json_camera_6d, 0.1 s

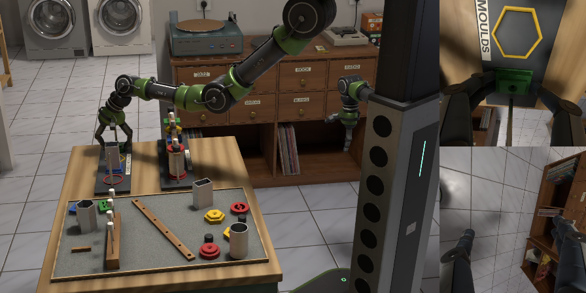R 475 -49 2279, -19 57 80, -34 -80 49, 126, tips 0 -75 146, 12 74 147, -12 74 147. L -365 -3 1987, 2 87 50, -99 7 -8, 55, tips 0 37 145, 12 -36 146, -12 -35 146. Base. Camera 1717, -1 -90 -44
{"right": {"position": [0.475, -0.049, 2.279], "rotation": [-0.920, 0.183, -0.346, -0.343, -0.804, 0.486], "gripper": 0.126, "thumb": [0.000, -0.075, 0.146], "index": [0.012, 0.074, 0.147], "middle": [-0.012, 0.074, 0.147]}, "left": {"position": [-0.365, -0.003, 1.987], "rotation": [0.106, 0.496, -0.862, -0.994, 0.072, -0.080], "gripper": 0.055, "thumb": [0.000, 0.037, 0.145], "index": [0.012, -0.036, 0.146], "middle": [-0.012, -0.035, 0.146]}, "base": [0.000, 0.000, 0.000]}

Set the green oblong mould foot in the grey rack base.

{"right": {"position": [0.475, -0.049, 2.279], "rotation": [-0.920, 0.184, -0.346, -0.343, -0.804, 0.486], "gripper": 0.126, "thumb": [0.000, -0.075, 0.146], "index": [0.012, 0.074, 0.147], "middle": [-0.012, 0.074, 0.147]}, "left": {"position": [-0.364, -0.027, 1.973], "rotation": [0.110, 0.496, -0.861, -0.994, 0.074, -0.084], "gripper": 0.064, "thumb": [0.000, 0.044, 0.145], "index": [0.012, -0.043, 0.146], "middle": [-0.012, -0.042, 0.146]}, "base": [0.000, 0.000, 0.000]}
